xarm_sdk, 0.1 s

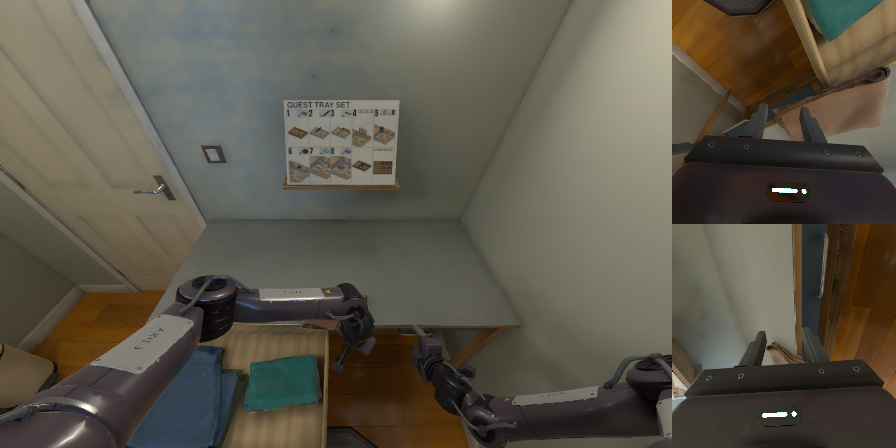R 414 -258 892, 79 5 -61, -61 0 -79, 51. L 404 -58 897, 20 -3 -98, 60 80 10, 46. Base. Head 0 43. Camera 138 -2 1653, 73 0 -68, 0 -100 0
right.set_servo_cartesian([414.4, -257.5, 892.3, -127.8, 1.7, -87.4])
right.set_gripper_position(397)
left.set_servo_cartesian([403.9, -57.9, 897.4, 174.3, 10.4, 142.0])
left.set_gripper_position(354)
base.move(0.0, 0.0, 0.0)
head.move(0.1, 43.0)

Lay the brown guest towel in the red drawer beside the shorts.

right.set_servo_cartesian([414.5, -253.8, 890.4, -127.5, 1.8, -87.4])
left.set_servo_cartesian([402.9, -47.7, 897.3, 170.6, 11.8, 133.6])
